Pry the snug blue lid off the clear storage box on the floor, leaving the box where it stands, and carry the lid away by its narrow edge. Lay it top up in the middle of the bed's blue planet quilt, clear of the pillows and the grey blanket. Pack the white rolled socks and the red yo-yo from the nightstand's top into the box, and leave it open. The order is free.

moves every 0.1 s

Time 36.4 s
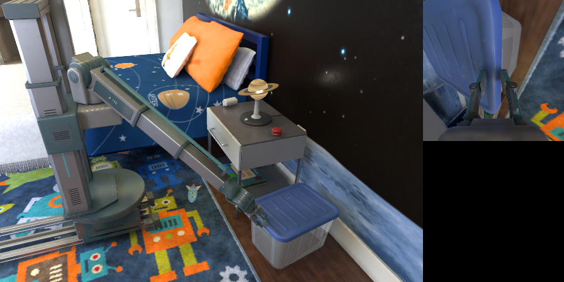C529 R555756509548584527427555460029e508696503

R500487500499500501500
R500489500500500499500
hold
hold
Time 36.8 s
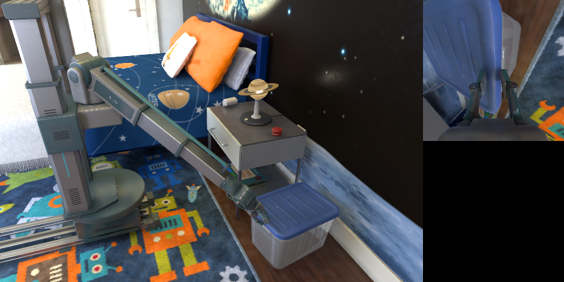C529 R555753509547584526426554459028e509692504

hold
hold
R500495500501500500500
R501490500500500501500
R501481501498500503500
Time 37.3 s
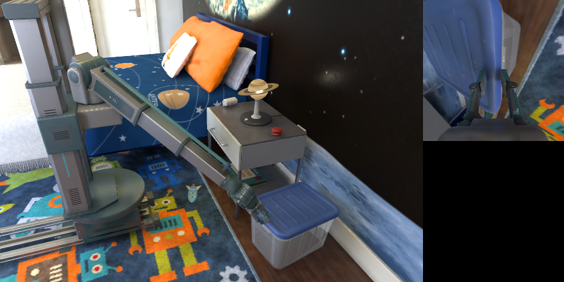C529 R555751509545585525425552459028e509691504

R502473501497500505500
R504466502496500507500
R505463503496500508500
R507461504496500508500
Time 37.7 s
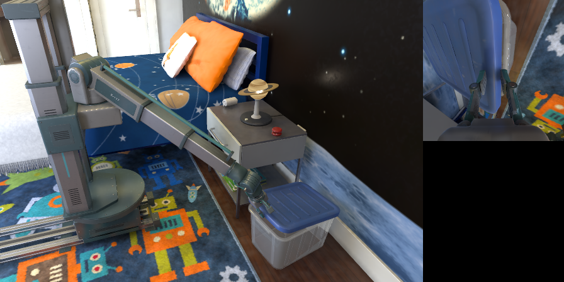C529 R557740510536591520420541456028e514679507

R508461505496500508500
R509465505496500506500
R509470505497500504500
R507476504499500502500
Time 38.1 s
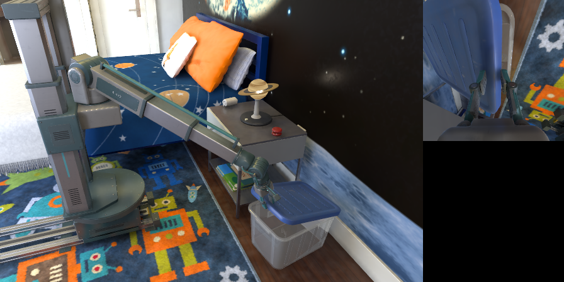C529 R559729511528595515417531454028e522666511

R505480503
R501480501501500498500
R498478499502500497500
R490477494503500494500
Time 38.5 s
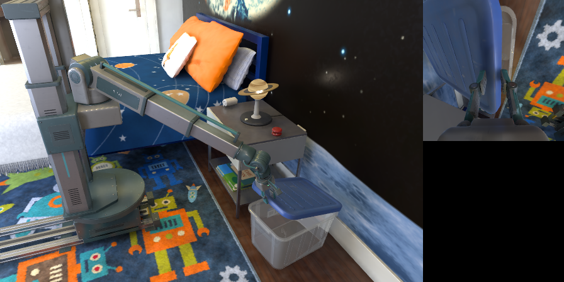C529 R560722512528595515417532454028e523660512

R483479490504500492500
R481484489504500492500
R483488491504500493500
R490493494
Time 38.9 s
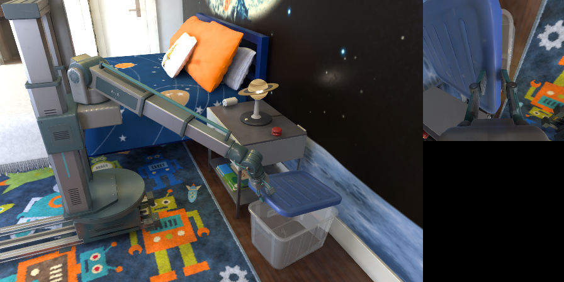C529 R554717508535592519420540455028e513656508

R495497497502500497500
hold
R500499500501500498500
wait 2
R497496499502500497500
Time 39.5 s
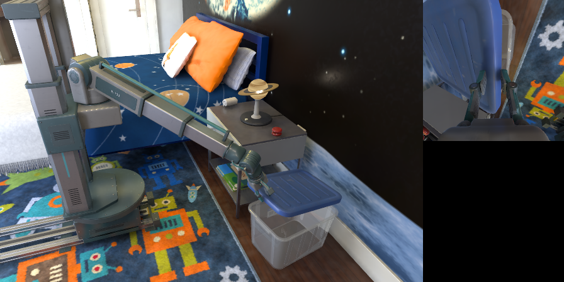C529 R553716508536591520420541456028e511656507

R494491497503500496500
R488484495505501495500
R482477493506501494500
R474470492508501493500
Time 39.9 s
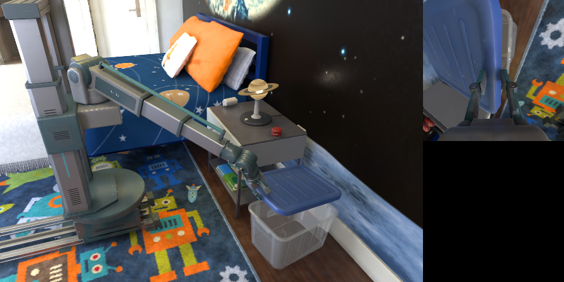C529 R550712506539589523422546458028e506653504

R467464491509500492500
R459458492510498491500
R454456496510496491500
R449456502510493491500
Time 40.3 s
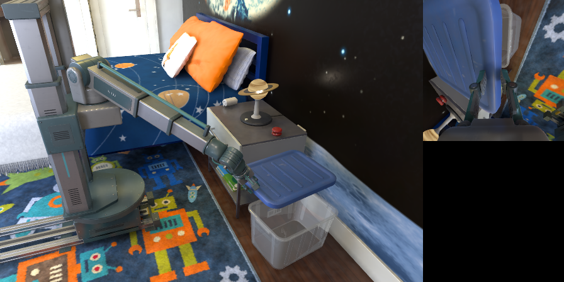C529 R537699504546582533427557462028e490645498

R447459509509491492500
R446463518508487494500
R446467525506485495500
R447473533504482496500
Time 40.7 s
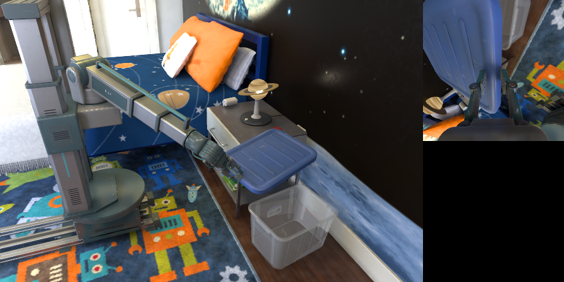C529 R519686509546575546437565457028e473636497

R448477539503480496500
R451482546502479497500
R454485550501478498500
R458488555500478498500
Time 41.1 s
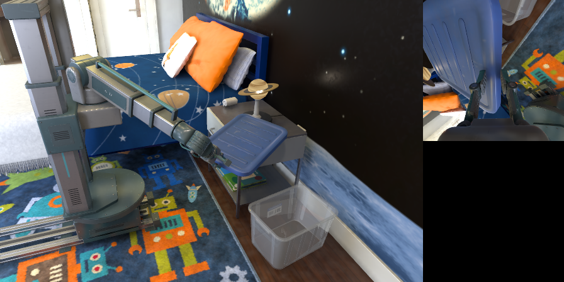C529 R502679524536574557451567444028e462631505

R461490557499478498500
R464491560499478497500
R466492562500478497500
R469492564500479497500
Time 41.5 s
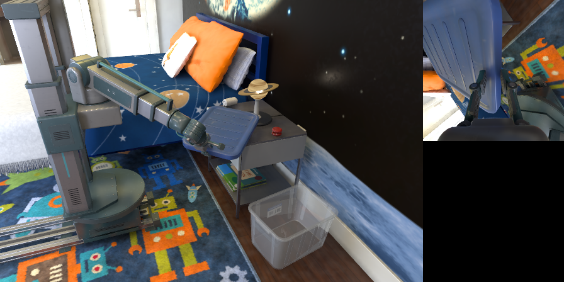C529 R490676544521575562470566431028e457627521

R472493565500480498500
R474493566500481498500
R476493567501481498500
R477493567502482498500
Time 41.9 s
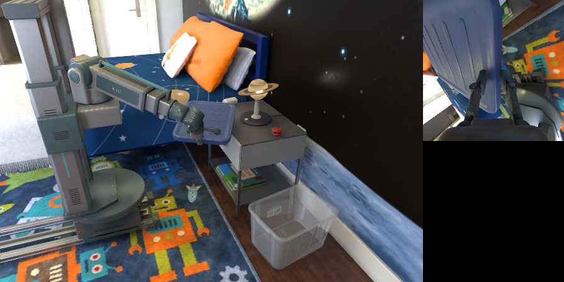C529 R481674567507577564488564424028e454624539

R479493568502483498500
R480492568502484498500
R480492568502484498500
R480492568503485499500
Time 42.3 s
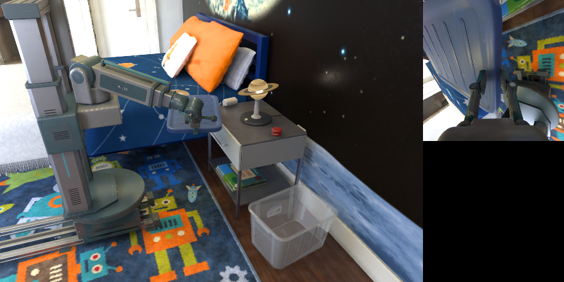C529 R474672590496577563506563423028e453622559

R480492568503486499500
R481492568503487499500
R480491568503488499500
R479492568503488500500
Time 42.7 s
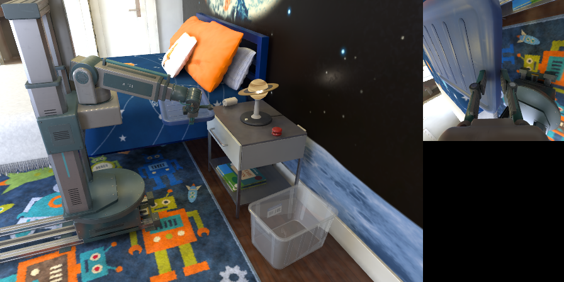C529 R467670613487577562519563425028e451619578

R478492567503489500500
R476492567503490500500
R475492566503491500500
R473491566503492500500
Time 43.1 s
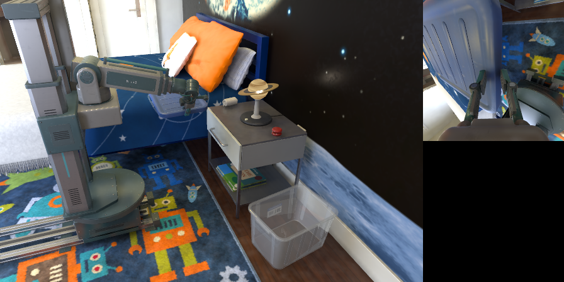C529 R459667636480578560529563428028e447617597

R472491565503492501500
R471491565503493501500
R469491564503494501500
R467492563503495501500
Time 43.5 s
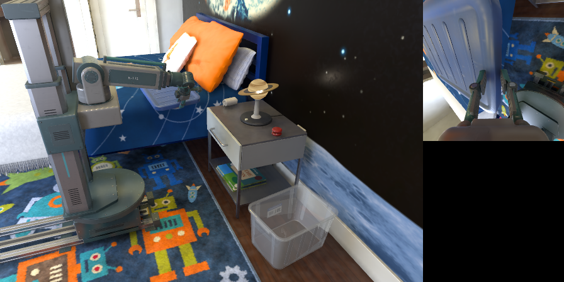C529 R450665658475578558536563431028e442615615

R464492561502495501500
R463492560502496501500
R461491560502497501500
R459491559502498501500
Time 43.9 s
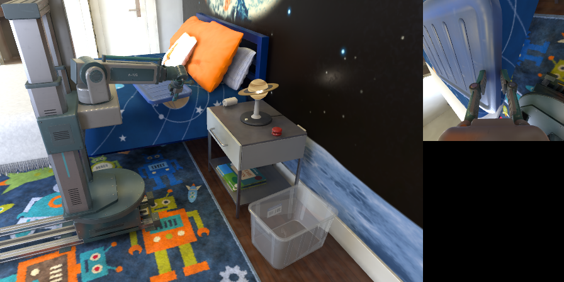C529 R437662678472578556540562433028e433613632

R458492557502498502500
R456492556
R455493555502499502500
R454493555
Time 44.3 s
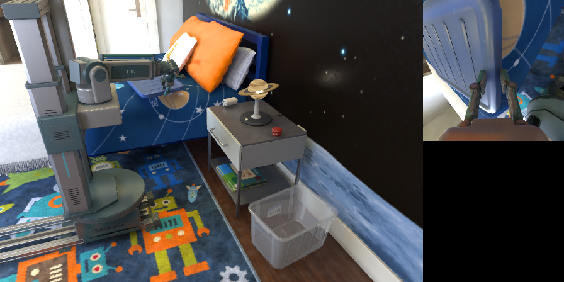C529 R422660698471578555541562433028e422611648

R453493554502500501500
R453493554502500501500
R452494553501501501500
R451494552
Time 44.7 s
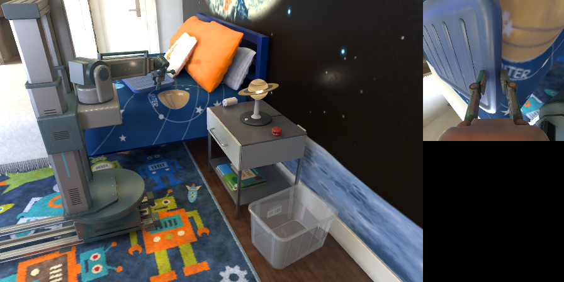C529 R406658716472579555542561433028e410610663

R450495552501501502500
R450495552501501502500
R450496552501502502500
R449497551501502501500
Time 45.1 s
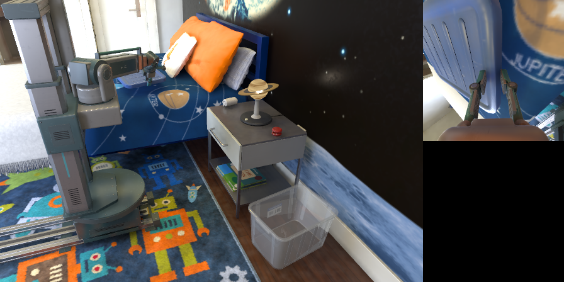C529 R389657733473580554540560431028e396609679

R449497551501502501500
R449498551501502501500
R449498551501502502500
R449499550501502502500
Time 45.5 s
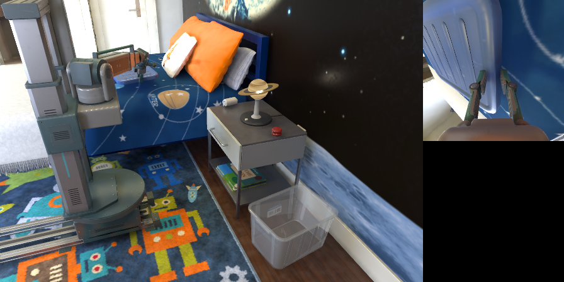C529 R372657750475581553539559429028e382608695

R449499550501502501500
R449501550501502501500
R450502550501501501500
R453502547501501501500
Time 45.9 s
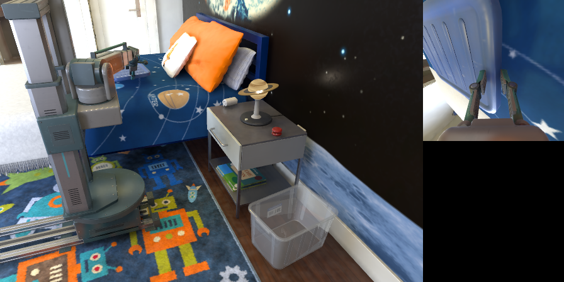C529 R355657767477582553537558427028e367608712

R457502543501501501500
R464502536501501501500
R471502529501501501500
R479501521
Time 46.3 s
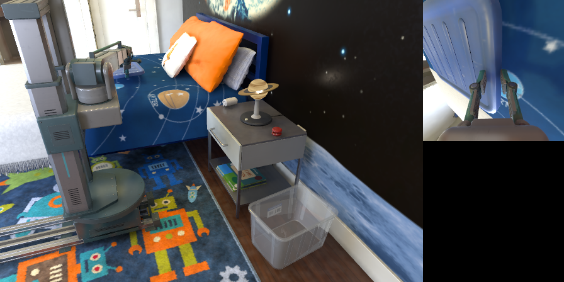C529 R342658781478582552536557426028e356609726

R485500515
hold
R496499504502500502500
hold
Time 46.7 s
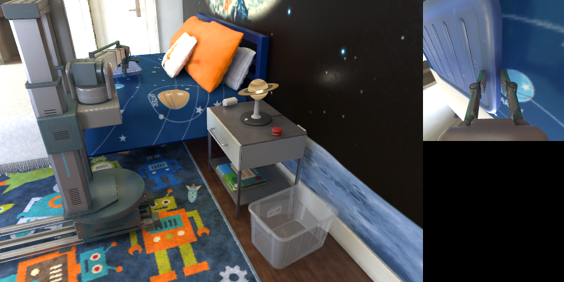C529 R338659785477582552535557426028e352610730

R500499500502500502500
hold
hold
R497500504
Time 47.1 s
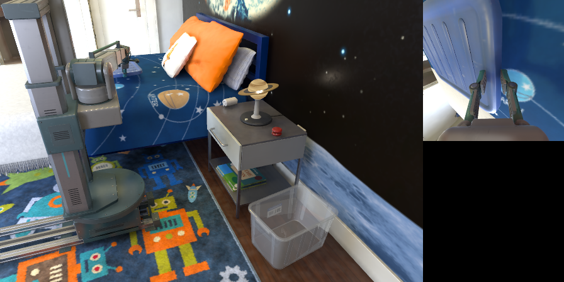C529 R338659785477582552535557426028e353610730

R492501509
R486503517501501501500
R480505523
R477509528
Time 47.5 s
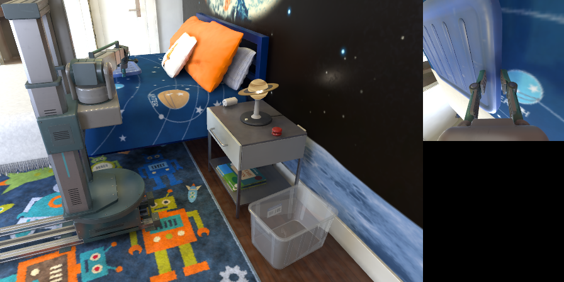C529 R335660790477582552534557425028e349611735

R475514529501500501500
R479519527
R484522522
R489522516
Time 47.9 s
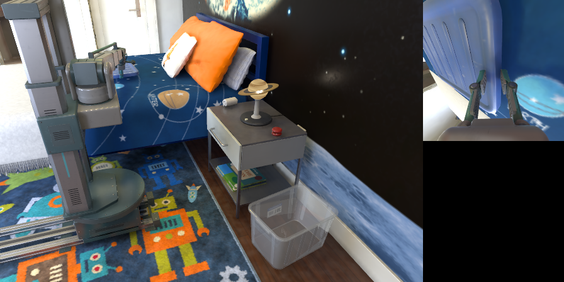C529 R327666799477583552534557425028e343616745

R493520510
R497516506
R499511503
R500507501
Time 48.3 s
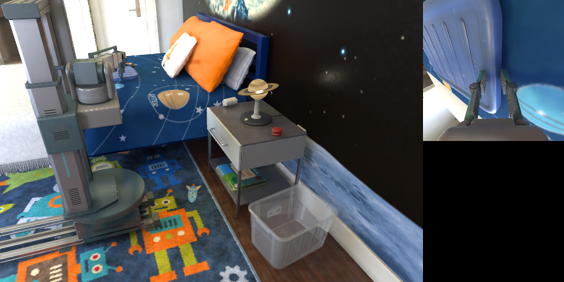C529 R326672802477582552534557425028e341621748

R500504500
hold
hold
hold
R500500500500500500510
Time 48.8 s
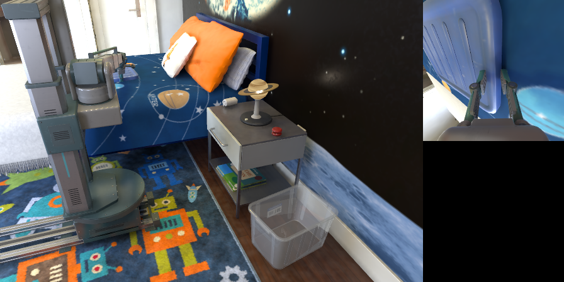C529 R326673802477582552534557425028e341622748

R500500500500500500508
hold
hold
hold
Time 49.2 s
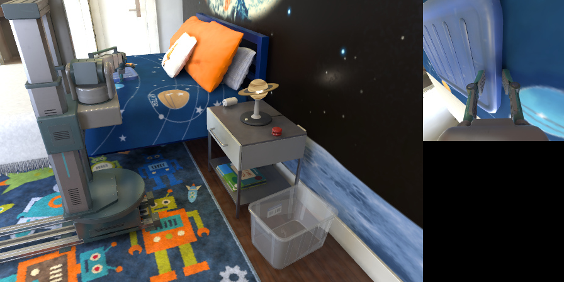C529 R326673802477582552534557425036e341622748

hold
R500499499500500500504
R501496497
R503489493500500500515
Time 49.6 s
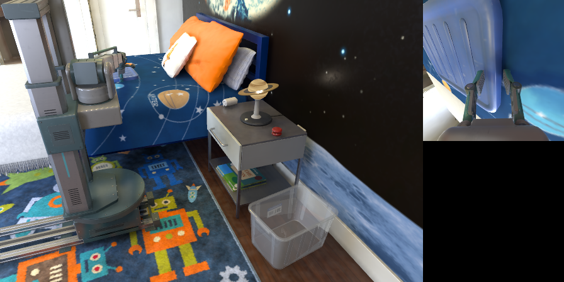C529 R326672801477582552534557425042e341622748

R506480488
R508470483500500500525
R510461479
R509460479500500500523
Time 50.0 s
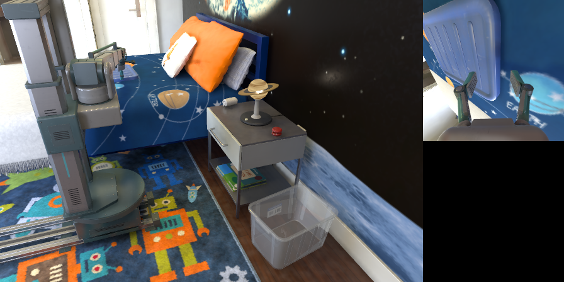C529 R328662796477582552534557425074e344614742

R508465482
R505477488
R503488494
hold
